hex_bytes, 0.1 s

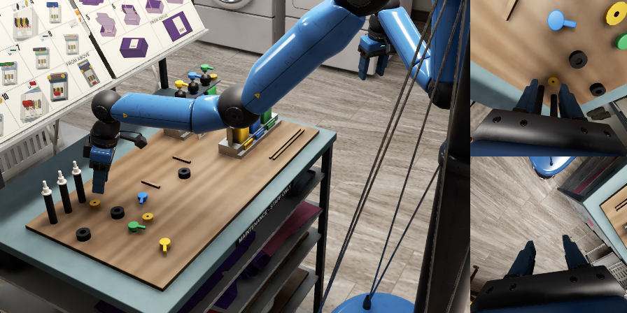R 387 776 1670, -6 99 15, -92 0 -40, 53. L -365 862 1247, -23 97 1, 0 1 -100, 42. Base. Camera 941, -2 54 84, 100 3 0

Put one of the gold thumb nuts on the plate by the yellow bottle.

8008008008008008006FA7E78238897FF81281C8ED800800800
